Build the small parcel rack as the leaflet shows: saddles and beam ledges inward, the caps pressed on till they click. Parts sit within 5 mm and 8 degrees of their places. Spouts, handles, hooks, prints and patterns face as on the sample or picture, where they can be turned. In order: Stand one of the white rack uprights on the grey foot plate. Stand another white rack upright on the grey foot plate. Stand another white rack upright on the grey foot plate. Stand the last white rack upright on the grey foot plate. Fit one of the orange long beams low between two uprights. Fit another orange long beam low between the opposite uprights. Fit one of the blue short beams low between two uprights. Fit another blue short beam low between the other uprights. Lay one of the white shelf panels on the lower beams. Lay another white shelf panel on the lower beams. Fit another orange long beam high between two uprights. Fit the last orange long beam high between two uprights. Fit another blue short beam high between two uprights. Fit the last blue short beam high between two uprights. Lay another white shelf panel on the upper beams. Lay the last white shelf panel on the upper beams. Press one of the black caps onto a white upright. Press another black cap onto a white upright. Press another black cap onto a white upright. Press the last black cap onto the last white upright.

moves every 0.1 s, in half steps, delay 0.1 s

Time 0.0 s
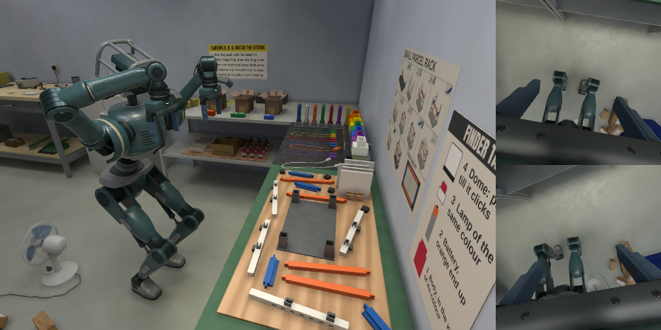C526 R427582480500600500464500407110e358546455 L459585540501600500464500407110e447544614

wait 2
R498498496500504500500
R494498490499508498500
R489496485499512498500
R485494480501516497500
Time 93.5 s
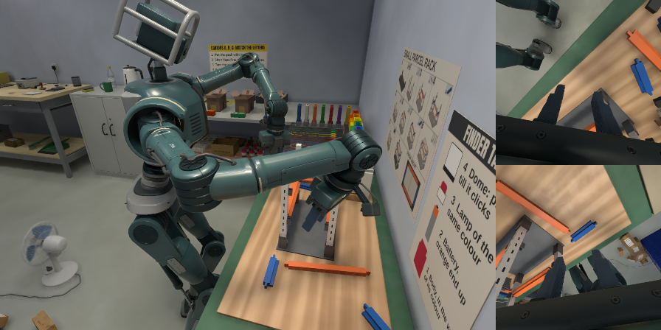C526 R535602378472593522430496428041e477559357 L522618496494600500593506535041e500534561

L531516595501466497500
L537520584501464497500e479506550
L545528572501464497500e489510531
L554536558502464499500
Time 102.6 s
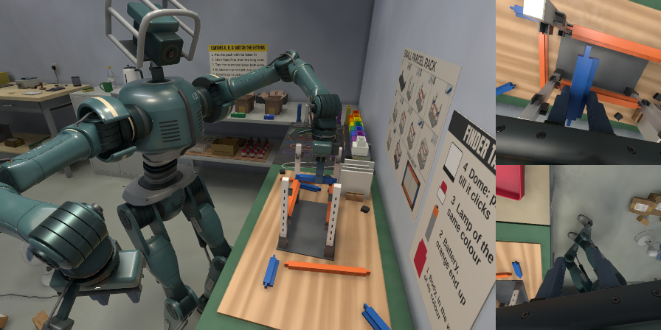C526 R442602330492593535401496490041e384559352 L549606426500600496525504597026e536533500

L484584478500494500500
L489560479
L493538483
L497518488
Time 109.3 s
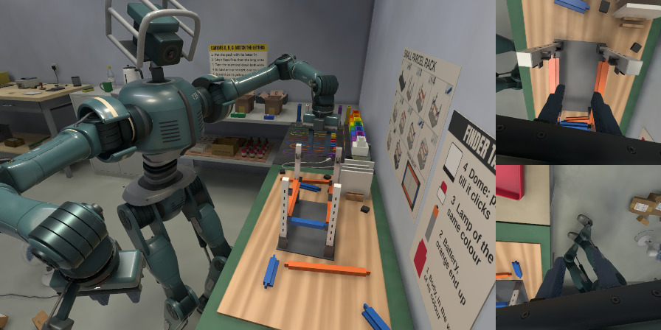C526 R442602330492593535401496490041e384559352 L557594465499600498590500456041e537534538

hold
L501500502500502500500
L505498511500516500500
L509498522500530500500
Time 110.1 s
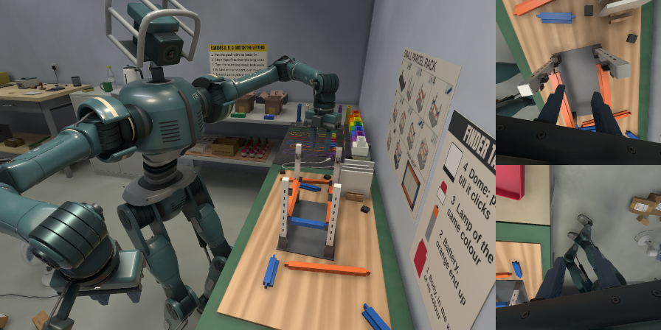C526 R442602330492593535401496490041e384559352 L560593471499600499570500428041e537537544

L509508527500538500500
L506520530500538500500
L502536536500538500500
L499550539499538498500e490518534
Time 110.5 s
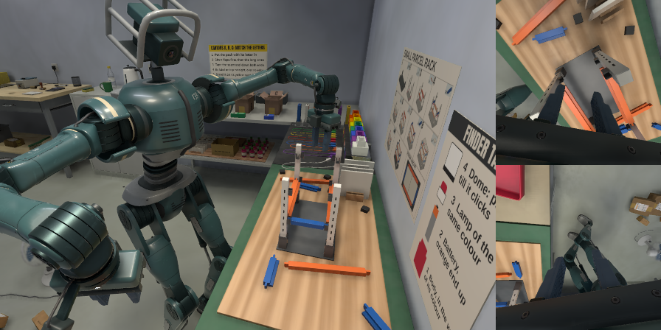C526 R442602330492593535401496490041e384559352 L562596477500600499549500413041e536539548

L497558540499538498500
L497560540500538500500
L495562541500538500500
L495562541500538500500
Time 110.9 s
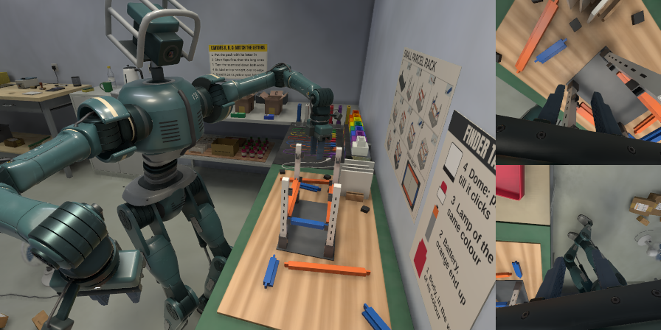C526 R442602330492593535401496490041e384559352 L561609486500600499522499402041e534545555

L495560541502538499500
L495562541502538499500
L495562539500538500500
L495560541500538500500
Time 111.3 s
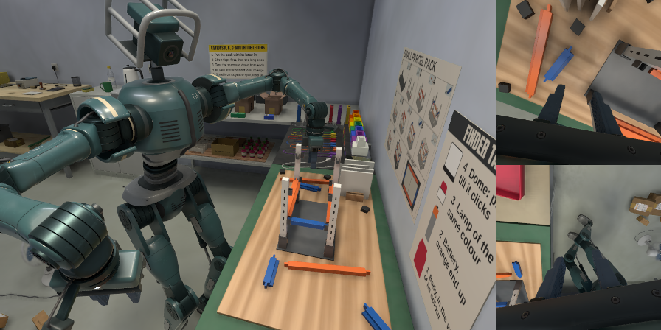C526 R442602330492593535401496490041e384559352 L560623495500600500492500400041e531551562

L493560542500538500500
L495560539499538498500
L496558536499536498500
L495556535500530500500
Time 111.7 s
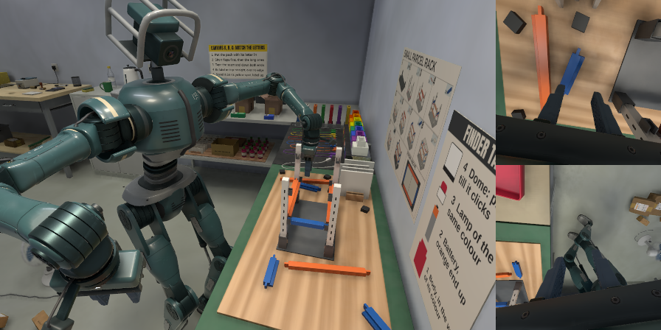C526 R442602330492593535401496490041e384559352 L559636504501600500464500407041e528556567

L497546525500522500500
L499534513500512500500
L500522506500506500500
L501512502
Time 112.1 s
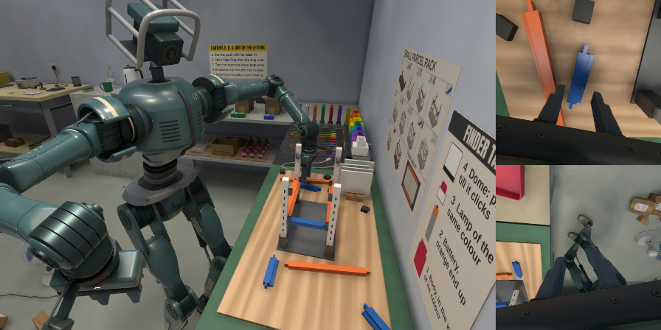C526 R442602330492593535401496490041e384559352 L559646508501600500451500413041e527558569

L500504500
hold
hold
L499506498
L499514498
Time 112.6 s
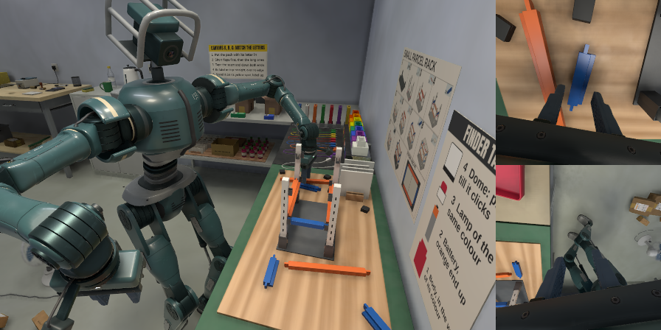C526 R442602330492593535401496490041e384559352 L559647508501600499450500413041e527559569

L499524498
L499532498500498500500
L500530500e505512491
L501526502e502514495
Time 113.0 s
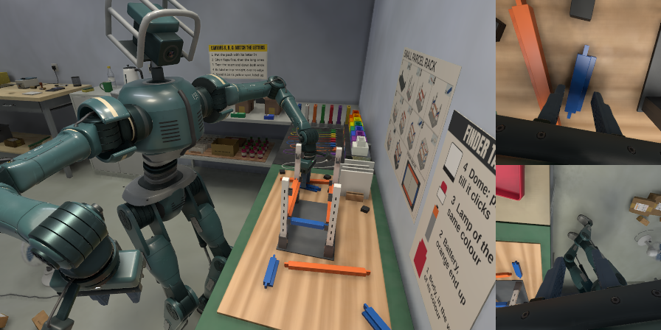C526 R442602330492593535401496490041e384559352 L559653508501600500451500413041e528560567

L500516500
L500508500
L500502500
hold
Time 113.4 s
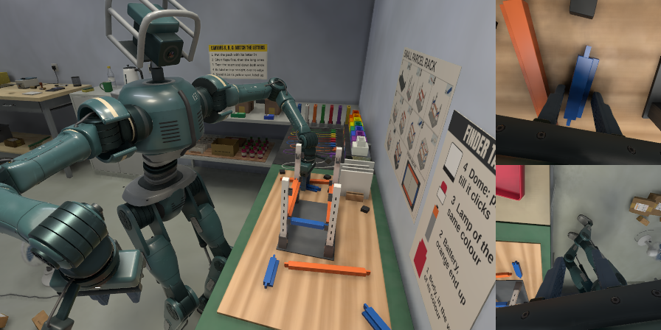C526 R442602330492593535401496490041e384559352 L559656508501600499451500413041e529561566

L500500500500500500460
hold
hold
hold
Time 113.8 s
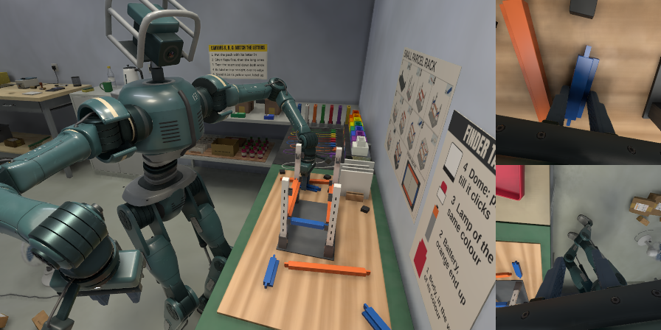C526 R442602330492593535401496490041e384559352 L559656508501600499451500413027e529561566

hold
L500498500
L500494500
L500486500
L500480500
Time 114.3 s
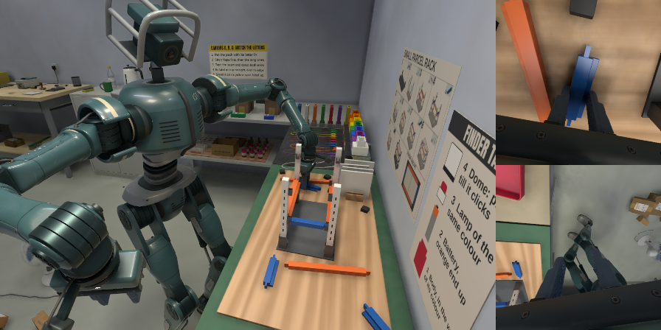C526 R442602330492593535401496490041e384559352 L559654508501600499451500413026e529561567

L500474500
L500474500
L500478500
L500484500
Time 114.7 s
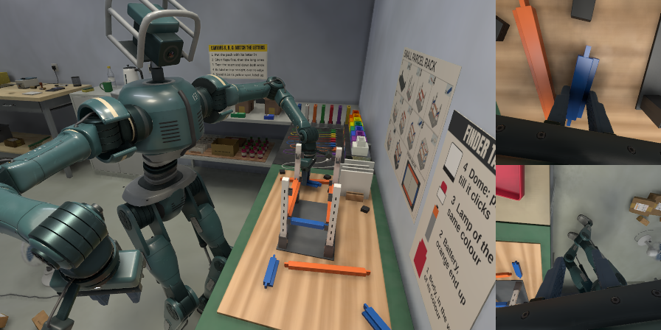C526 R442602330492593535401496490041e384559352 L559649508501600499451500413026e527560568

hold
hold
hold
L497486497
L492468492
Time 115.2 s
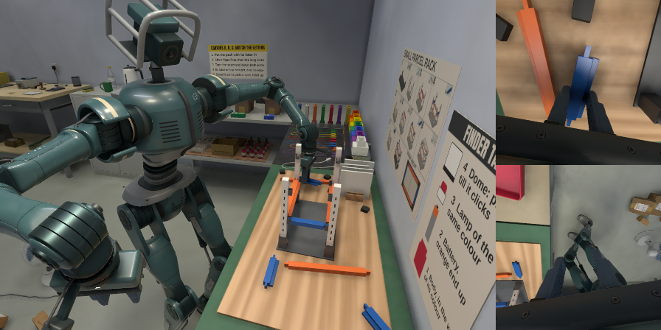C526 R442602330492593535401496490041e384559352 L559648508501600499451500413026e527560569

L488442486
L485420480
L482406477
L479400476
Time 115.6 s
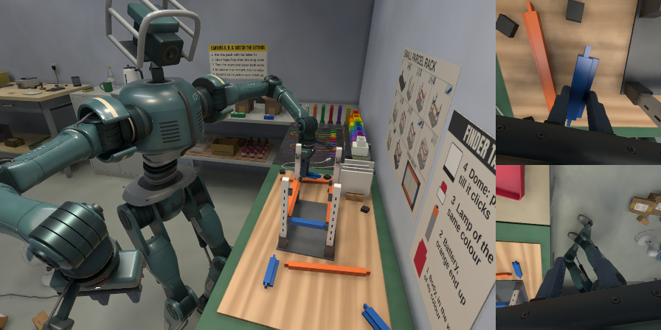C526 R442602330492593535401496490041e384559352 L556633505501600499451500413026e525558572

L479400476
L479402476
L481400475e508474488
L481402475e511470485
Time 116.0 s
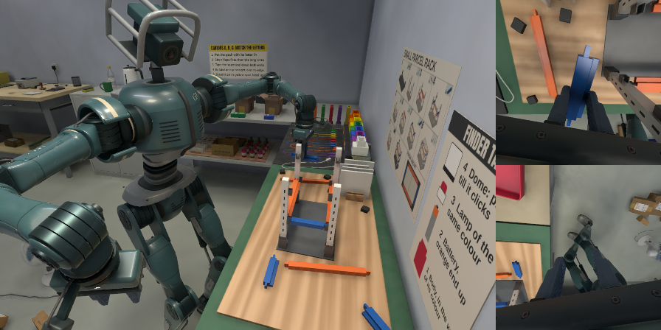C526 R442602330492593535401496490041e384559352 L551611499501600499451500413026e525554571

L482404473e513466479
L482412468501498502500e518468471
L487432449501490502500e527462454
L492456430502482499500e535460433
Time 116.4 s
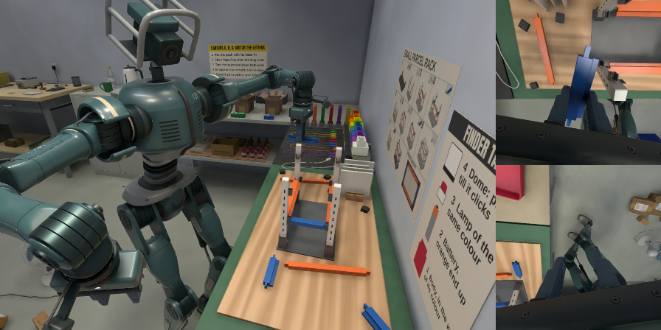C526 R442602330492593535401495490041e384559352 L547591493501600500453500412026e529546564

L497476410504476498500e539460417
L501492402504474498500
L505512413503476497500
L508532432501480497500
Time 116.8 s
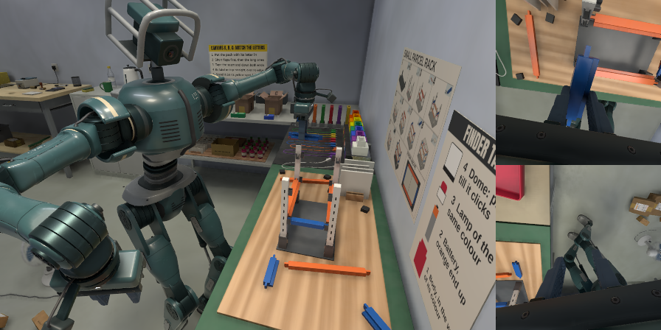C526 R442602330492593535401495490041e384559352 L546586473501600503469503405026e537539544

L516560461500488500500
L522582486500494500500
L526596500499496498500e508532494
L528598504e508532492
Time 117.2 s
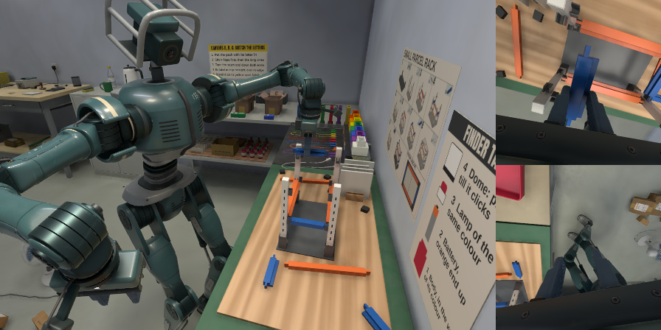C526 R442602330492593535401496490041e384559352 L550601465501600504478504403026e540544538

L524592505500498500500e507532495
L520580507500498500500
L515558509
L507536512
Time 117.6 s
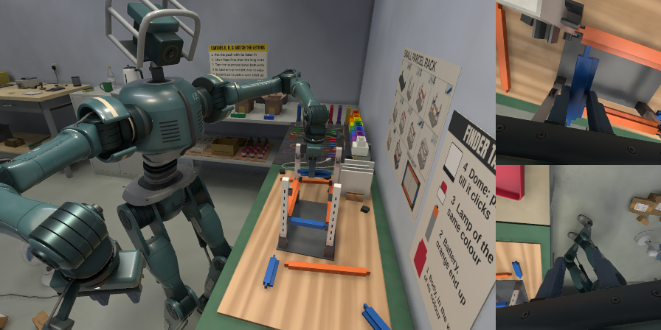C526 R442602330492593535401496490041e384559352 L555620467501600504479504402026e541550538

L504518509
L500508506
hold
hold
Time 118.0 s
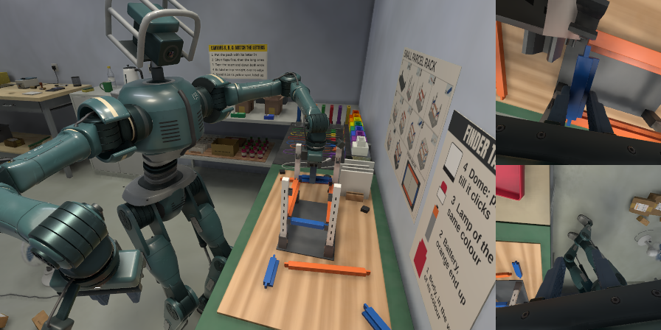C526 R442602330492593535401496490041e384559352 L556624468502600504479504402026e541551539

L500500500
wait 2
L501500502
L500502506500498500500
L502504510
L503504512500498500500
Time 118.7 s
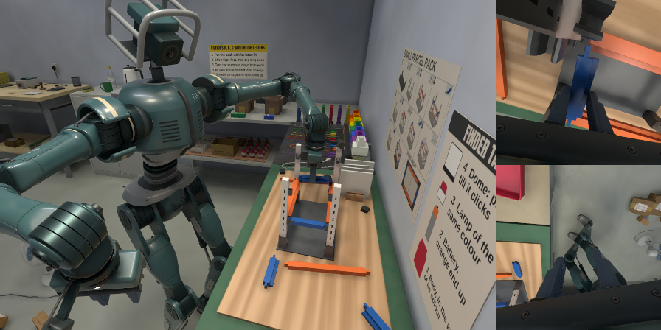C526 R442602330492593535401496490041e384559352 L556624469502600504480504402026e541552539

L505502513
L505502513
L507500512
L506500510500504500500
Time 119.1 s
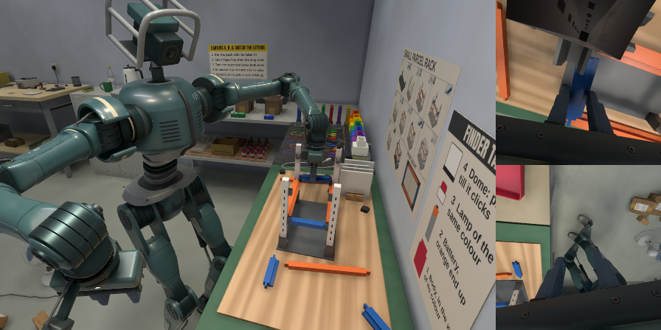C526 R442602330492593535401496490041e384559352 L557625472502600504481504402026e540552542

L505500511500508500500
L503502512500510500500
L501504508500510500500
L500506506500510500500
